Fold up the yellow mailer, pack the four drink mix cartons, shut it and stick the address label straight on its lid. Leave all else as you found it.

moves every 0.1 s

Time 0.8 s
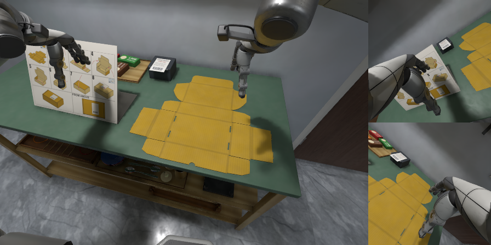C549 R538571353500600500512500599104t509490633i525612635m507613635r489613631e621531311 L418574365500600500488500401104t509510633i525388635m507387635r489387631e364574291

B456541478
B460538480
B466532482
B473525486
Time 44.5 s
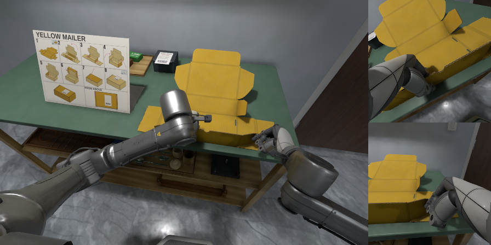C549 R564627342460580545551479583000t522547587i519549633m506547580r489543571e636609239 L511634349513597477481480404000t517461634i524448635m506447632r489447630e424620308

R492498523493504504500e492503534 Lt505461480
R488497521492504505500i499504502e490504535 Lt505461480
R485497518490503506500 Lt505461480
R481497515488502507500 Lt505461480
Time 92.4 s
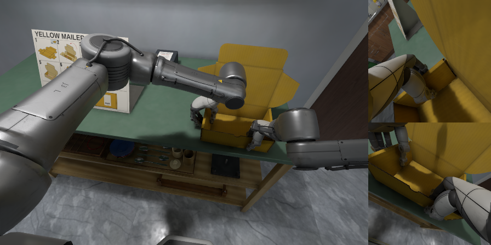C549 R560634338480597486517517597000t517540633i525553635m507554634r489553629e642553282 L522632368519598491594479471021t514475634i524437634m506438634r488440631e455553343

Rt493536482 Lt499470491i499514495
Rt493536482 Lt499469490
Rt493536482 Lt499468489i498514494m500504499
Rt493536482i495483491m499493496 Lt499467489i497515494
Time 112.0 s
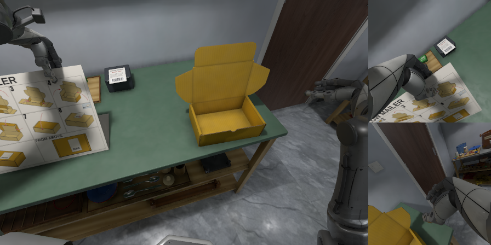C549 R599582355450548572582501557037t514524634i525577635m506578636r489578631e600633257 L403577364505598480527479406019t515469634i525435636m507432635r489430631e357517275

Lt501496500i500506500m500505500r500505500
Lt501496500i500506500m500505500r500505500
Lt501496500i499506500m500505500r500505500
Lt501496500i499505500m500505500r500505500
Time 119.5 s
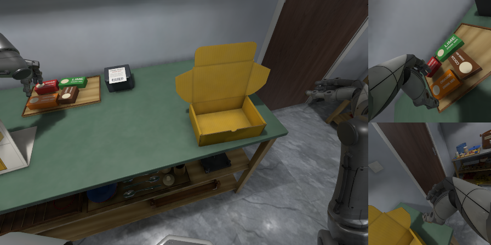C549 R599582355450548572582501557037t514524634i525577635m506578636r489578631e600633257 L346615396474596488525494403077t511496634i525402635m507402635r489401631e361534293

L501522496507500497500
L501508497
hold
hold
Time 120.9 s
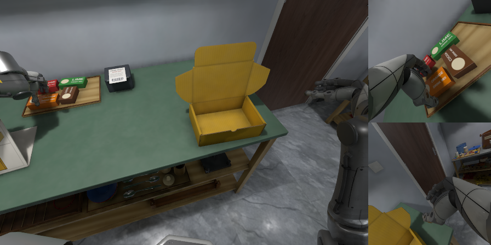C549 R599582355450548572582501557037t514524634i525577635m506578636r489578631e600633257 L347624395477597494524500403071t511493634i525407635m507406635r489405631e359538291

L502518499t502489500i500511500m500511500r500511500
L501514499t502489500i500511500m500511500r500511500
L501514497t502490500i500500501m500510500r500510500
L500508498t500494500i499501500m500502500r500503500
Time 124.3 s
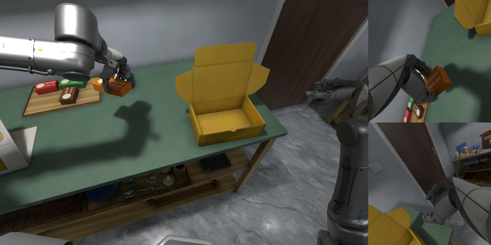C549 R599582355450548572582501557037t514524634i525577635m506578636r489578631e600633257 L445589370468595502463490408051t513482634i525416635m507415636r489419631e370524305

L568494485499512499500t503461488
L568496486500512498500t503462489
L569499486500512497500t503462489e542504537
L569500487500512498500t503462489r500504500e545504536
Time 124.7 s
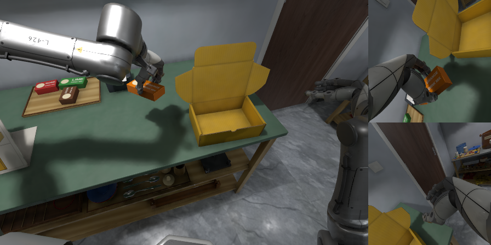C549 R599582355450548572582501557037t514524634i525577635m506578636r489578631e600633257 L475588365471596507447490416051t513482634i525416635m507415636r489419631e386525321

L568503488500513498500t503462489i498521496e547505533
L568505489500514497500t503463489m499514496e549509530
L568509490500514497500t502463490e549511527
L567512491501514497500t502463490r500505499
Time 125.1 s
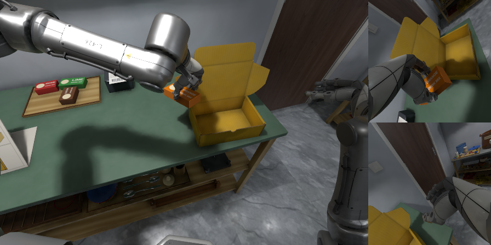C549 R599582355450548572582501557037t514524634i525577635m506578636r489578631e599633257 L504591361475596512431491428051t513482634i524416635m507415636r489419631e407528335

L566516493501516496500t502463490
L565519496501517496500t502463490i499521496
L561525499501518496500t502463490e546526512
L558532502501519496500t502463490r501504499e541529509
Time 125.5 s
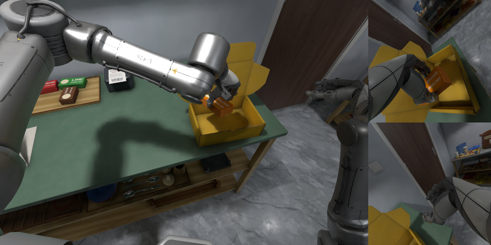C549 R599582355450548572582501557037t514524634i525577635m506578636r489578631e599633257 L532601360483597518415494448051t513482634i525416635m507415636r489419631e429536342

Re499500501 L552540507501520496500t502463490e535534506
L543546512502520496500t502463490e528537502
L530548515502519496500t502464490r500504500
L517543516501516496500t502464490i498520496
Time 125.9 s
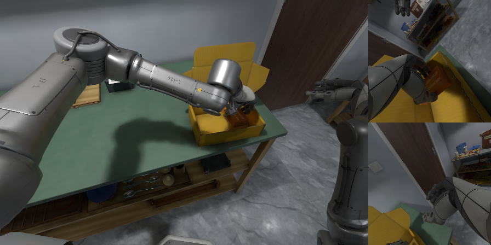C549 R599583355450548572582501557037t514524634i525577635m506578636r489578631e599634256 L550620365492597522404498473051t513482634i525416635m507415636r489419631e442550343

L506536510501509497500t502464490
L500527504501503498500t502464490
L497519501t502463490
L497511501t502463490
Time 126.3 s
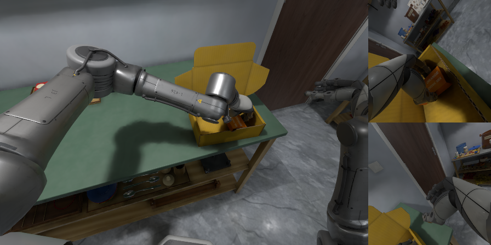C549 R599582355450548572582501557037t514524634i525577635m506578636r489578631e599634257 L552630367495597524402500479051t513483634i525416635m507415636r489419630e444559343

L497508501t502463490
L497507502t502463490r501503501
Lt502463490
L497506501t502463490r501502501
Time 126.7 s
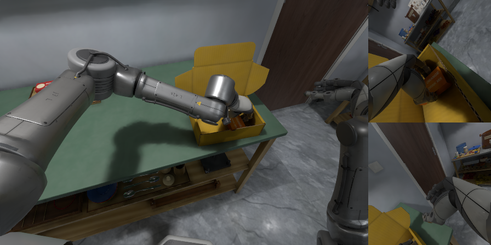C549 R599583355449548572582501557037t514524634i525577635m506578636r489578631e599634257 L552631367496597525402501479051t513483634i525416635m507415636r489419630e444561343

Lt502463490
Lt502463490
L497505501t501472494i499515498m500511497r500501501
L497502501t500490499i500505499m500504499
L497499501t500501500i500499500m500499500r500500501
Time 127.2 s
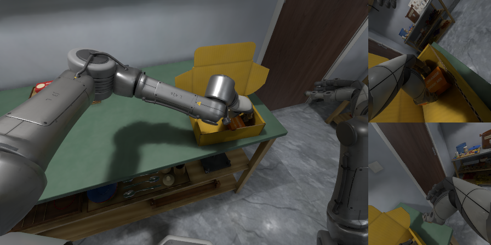C549 R599583355449548572582501557037t514524634i525577635m506578636r489578631e599634257 L552631367496597525402501479053t513484634i525415636m507415636r489419630e444561342

L497498500r500499500
L497498500i500499500m500499500r500498500
L497495500t500499500i500499500m500499500r500498500
L498491499t500502500i500497500m500497500r500496500
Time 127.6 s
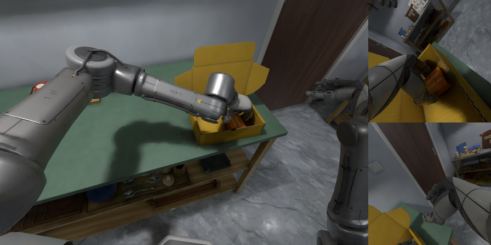C549 R599582355449548572582501557037t514524634i525577635m506578636r489578631e599634256 L551630367495597523402500478057t513486634i525413636m507412636r489417630e443559342

L499484499t499506500i500493500m500494500r500493501e501485502
L497476498500498500500t499509500i500491500m500491500r500490501
L488462490498489501500t499509500i500490500m499490500r500488501
L478449482496480501500r500491500
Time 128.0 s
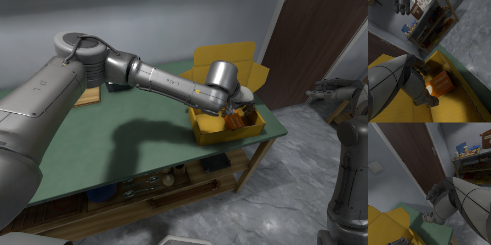C549 R599582355449548572582501557037t514524634i525577635m506578636r489578631e599633256 L548617364492597521405499468076t511495634i525402636m507402636r489405631e441552343

L468445481496474501500i500497500m500497500r500495500e481466500
L460447483496472502500i500501500m500501500e480461498
L453452488495472503500
L448457492494472503500
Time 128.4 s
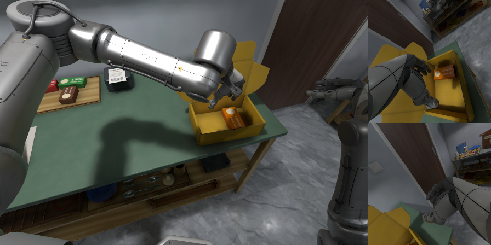C549 R599582355449548572582501557037t514524634i525577635m506578636r489578631e599633257 L530595358485598510425495434078t511496634i525402636m506402636r489402631e431537342

L442463497495473503500
L438467501495473503500e464470487
L436473504496474504500e462472485
L435478506496474504500e463478483
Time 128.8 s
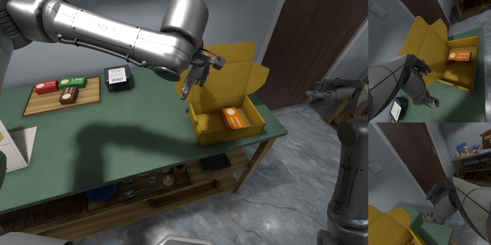C549 R599582355449548572582501557037t514524634i525577635m506578636r489578631e599634257 L504583358480598497456488411078t511496634i525402636m506402636r489402631e415525337

L434482509496475504500e461484481
L432486511497475504500e461488479
L432490513498476504500e463490478
L432494515498476504500e466494478
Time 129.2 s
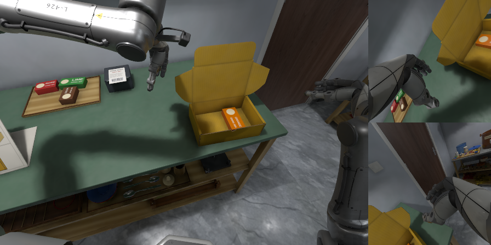C549 R599582355449548572582501557037t514524634i525577635m506578636r489578631e599634257 L476578363480597486491484402078t511496634i525402636m506402636r489402631e398519327

L432497517499476504500e468497478
L432500518500477504500e471501479
L432503519500477504500e474502480
L432506519501476504500
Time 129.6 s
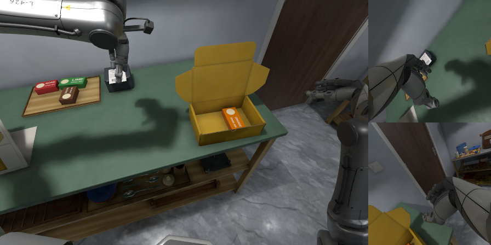C549 R599582355449548572582501557037t514524634i525577635m506578636r489578631e599633257 L448578371482596478526483405078t511496634i525402636m506402636r489402631e384519318

L434508520502476504500
L434511521502477505500
L435514522503476505500
L436517522504476504500e491509494
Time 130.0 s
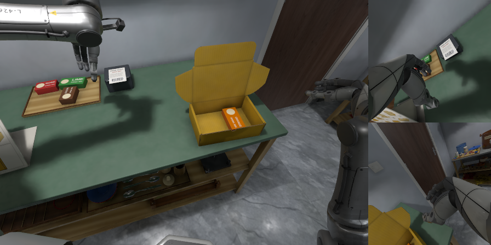C549 R599582355449548572582501557037t514524634i525577635m506578636r489578631e599633257 L424583379485596475554487417078t511496634i525402636m506402636r489402631e376522311

L437520523505475504500e494510497
L439522523506474504500e497513501
L441526524507473503500e501517506
L442529524508473503500
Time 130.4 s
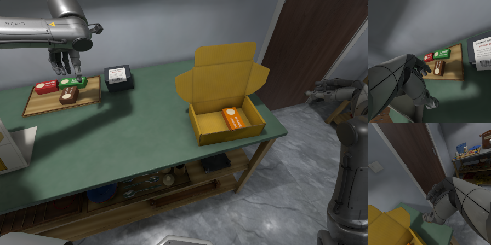C549 R599582355450548572582501557037t514524634i525577635m506578636r489578631e599633257 L395594391492597478585495447078t511496634i525402636m506402636r489402631e375527311

L444533524509471503500
L448537524510469503500
L454541524511467502500
L460543522513467501500
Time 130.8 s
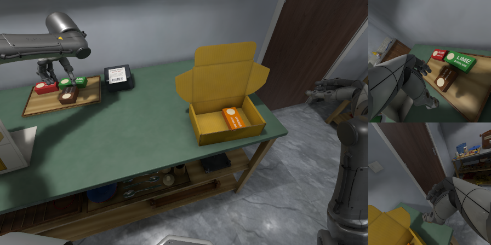C549 R599582355450548572582501557037t514524634i525577635m506578636r489578631e600633257 L375610402498599489600501491078t511496634i525402636m506402636r489402631e379538318

L471539517512471500500e521529520
L482530511510478500500
L491516505506488501500
L497505501503496501500
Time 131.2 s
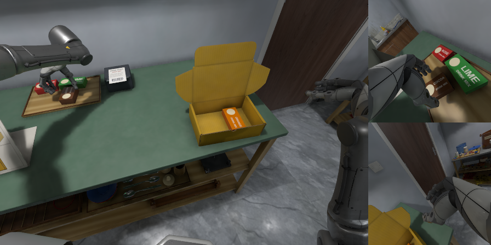C550 R599582354450548572582501557037t514524634i525577635m506578636r489578631e600633256 L368621406501600499598499517078t511496634i525402636m506402636r489402631e386548323

hold
hold
L500510503500496501500i500501500m500502500r500502500
L499519506500493501500t501496500i500504500m500505500r500506500
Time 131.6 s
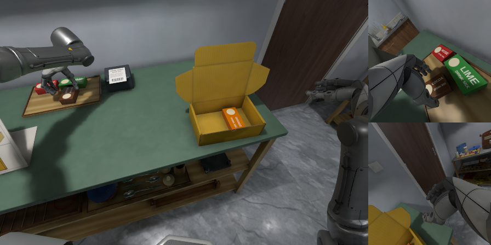C549 R599582355450548572582500557037t514524634i525577635m506578636r489578631e600633257 L367624408500600500598500521077t511496634i525403636m506403636r489403631e388550325

L500522504t501493500i500508500m500508500r500509500
L500519501t502490500i500510500m500510500r500511500
L500514498t502490500i500511500m500511500r500511500
L500509498t502490500i500510500m500511500r500511500
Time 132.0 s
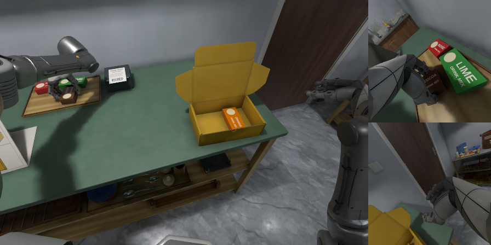C549 R599582354450548572582501557037t514524634i525577635m506578636r489578631e600633257 L367632409500600500597500524055t512487634i525415636m506415636r489415631e393556328

L500504499t500501500i500505500m500506500r500498500
Lt500495499i499503499m500502499r500501500
L502503499t502478497i499510498m500505498r500502500
Lt503463492i498518496m500509497r500505500
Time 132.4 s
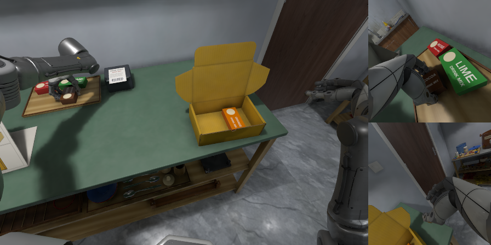C549 R599582355450548572582501557037t514524634i525577635m506578636r489578631e599633257 L367633409499600500597501523053t513486634i525418635m506416635r489416631e393557328

Lt504459490i499521496m500512497r500506499
L501500499t504459489i498523495m500514497
L500498499t504459489r500506499
L500495499t504460489
L501490498t504459489
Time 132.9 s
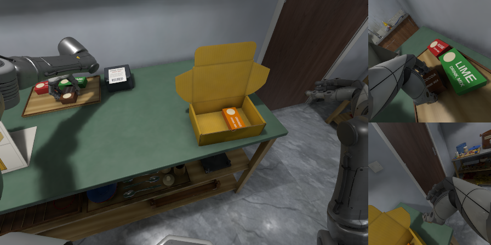C549 R599582355450548572582501557037t514524634i525577635m506578636r489578631e600633257 L367632409500600500597500523051t513485634i524418635m507417635r489416631e393557328

L503482498500502500500t504459489
L511469496499512504500t503460489
L521459493497525508500t503460489i499522495e477466486
L532452488495532510500t503461490i499521495
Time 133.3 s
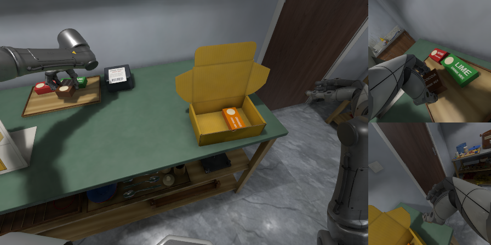C549 R599582354450548572582501557037t514524634i525577635m506578636r489578631e600633256 L373618407491600498600509499051t513485634i525418635m507417635r489416631e386547323

L540450485493534509500t503461490
L545452483492534508500t503462490
L548455481491532506500t503462490m499512497
L552459480491530505500t503463490i498520495e496472491
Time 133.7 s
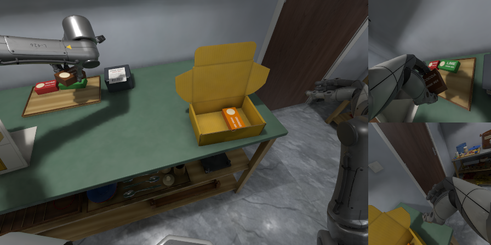C549 R599582355450548572582501557037t514524634i525577635m506578636r489578631e600633257 L392598400478597495586517451051t513485634i525418635m506417635r489416631e378534316

L554462479491529504500t503463491i498520496
L555464478490527503500t503463490
L556467476490525502500t503463490
L557470476490524501500t503463490m500512497
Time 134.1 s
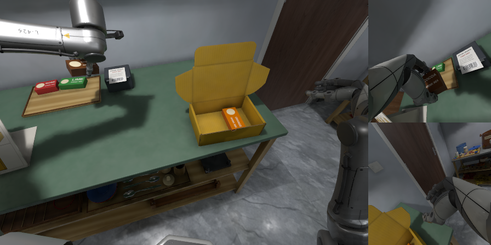C549 R599582355450548572582501557037t514524634i525577635m506578636r489578631e599633257 L415584390470595494559513420051t513485634i525418636m506417635r489416631e378524314

L554475478490523501500t502463491e512483506
L535484486493514500500t502464491
L514494494497505499500t502464491
L502499499t502464491
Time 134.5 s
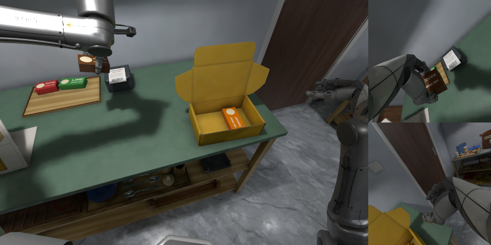C549 R599582355449548572582501557037t514524634i525577635m506578636r489578631e599633257 L427579386469595492544507411051t513485634i525418636m506417635r489416631e381520315

Lt502465492i499519496
Lt502465492
Lt502465492
L514494494498505500500t502465492m500511498
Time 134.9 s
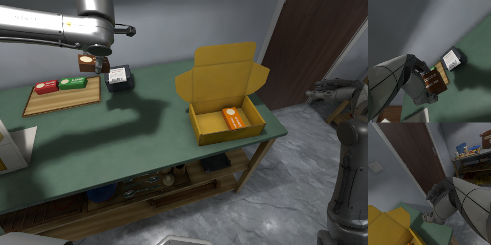C549 R599582355450548572582501557037t514524634i525577635m506578636r489578631e599633257 L427579385469595491544506410051t513485634i525418636m506417635r489416631e381520315

L537487484494514500500t502465492
L556482477492521499500t502465492
L562483475491522498500t502465492e522486513
L562486476491522497500t502466492r500505499e525487514
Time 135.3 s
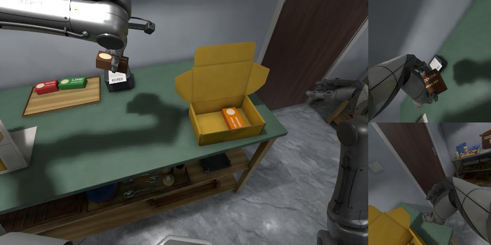C549 R599582355450548572582501557037t514524634i525577635m506578636r489578631e599633257 L450573377468594490516495401051t513485634i525418636m507417636r489416631e387515319

L563490476491523496500t502466492i498518496e526491515
L563494476491523495500t502466492e527494516
L563498477492523495500t502465492
L563503478492524494500t502465492i499519496
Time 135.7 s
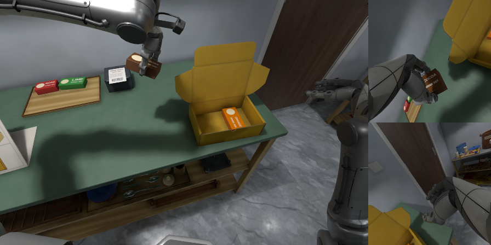C549 R599582355450548572582501557037t514524634i525577635m506578636r489578631e599633257 L477571367469595489481483403051t513485634i525418636m507417636r489416631e398512325

L564508479492524493500t502465492
L562515481493525491500t502465492
L560522483494526490500t502465492e526521518
L556529486495526490500t502465492e523527517
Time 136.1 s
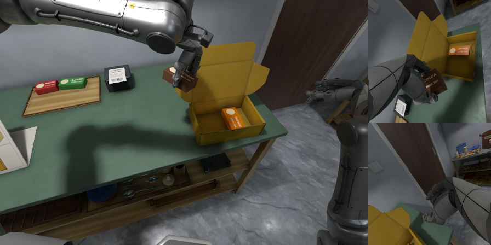C549 R599582355450548572582501557037t514524634i525577635m506578636r489578631e599633257 L503579360476597490445478419051t513485634i526418636m507417636r489416631e410518333

L552537489496527489500t502465492e520536516
L546545494497527488500t502465492
L539552498499527488500t502465492
L531557503500526488500t502465492i498518496
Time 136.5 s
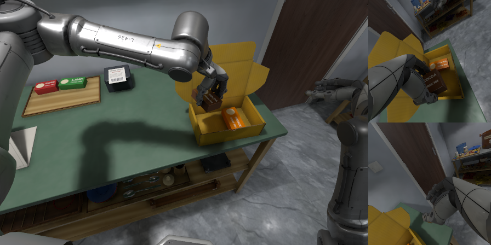C549 R599582355450548572582501557037t514524634i525577635m506578636r489578631e599633257 L523599358487599494416486448051t513485634i526418636m507417636r489416631e418535339

L524560506501524489500t502466492
L516558509503521490500t502466492e505546501
L509553510504518491500t502465492
L504543507503513494500t502465492i498519496
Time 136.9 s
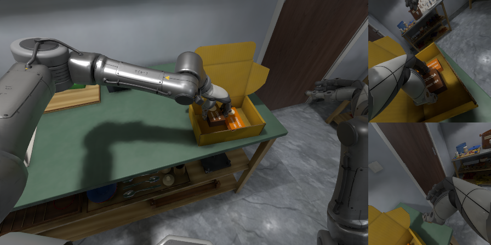C549 R599582355450548572582501557037t514524634i525577635m506578636r489578631e599633257 L530622362498600499403498475051t513485634i525418636m507417636r489416631e421553340

L500534503t502465492
L499524500t502465492
L499514499t502465492i499519496
L499507500t502465491
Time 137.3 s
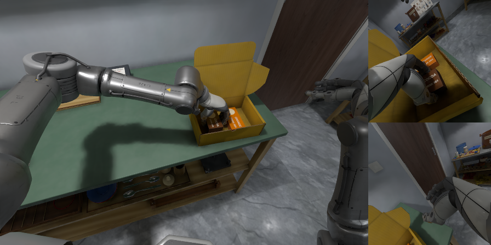C549 R599582355449548572582501557037t514524634i525577635m506578636r489578631e599633257 L530632363499600500402499478051t513485634i525418636m507417636r489416631e421561339

L499503499t502465491
L499501499t502465492
Lt502464491m499512497
Lt502464491
Lt502464491
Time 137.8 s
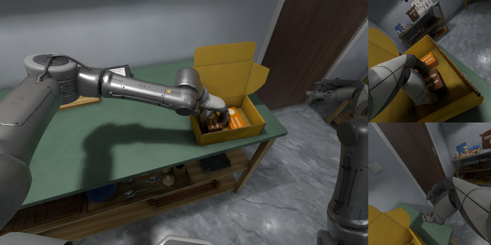C549 R599582355449548572582501557037t514524634i525577635m506578636r489578631e599633257 L530633363499600500402499478051t513485634i525418636m506417636r489416631e421562339

Lt502464491
Lt502464491
Lt502464491
L499499499t502464491
Lt502464491
Lt502464491
L499499499t502464491
Lt502464491
Lt501473495i499515497m500509498r500504499
L499498499t500491499i500505499m500503499r500501500
Lt500501500i500499500m500499500r500499500
L499497499
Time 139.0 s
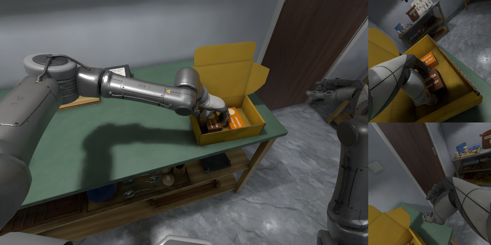C549 R599582355449548572582501557037t514524634i525577635m506578636r489578631e599633257 L530632363499600500402499478055t512488634i525417636m506416636r489415631e421562339

L499496499i500499500m500499500r500499500
L499494499t500499500i500499500m500499500r500499500
L500492499t500501500i500497500m500497500r500497500
L500485500t499504500i500493500m500494500r500494500
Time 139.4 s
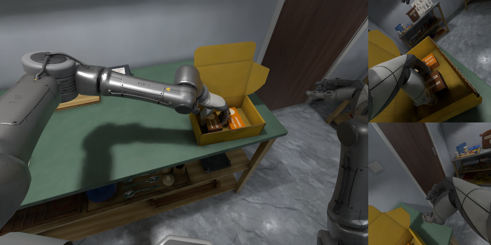C549 R599582355449548572582501557037t514524634i525577635m506578636r489578631e599633257 L530630363499600500402499478058t512489634i525414636m506414636r489413631e421561339

L499475499t499506500i500491500m500492500r500491500
L498459493500497502500t499507500i499490500m500490500r500489500
L495445486499493505500t499505500i499492500r500491500e499459503
L488438485498490506500r500496500e495452500
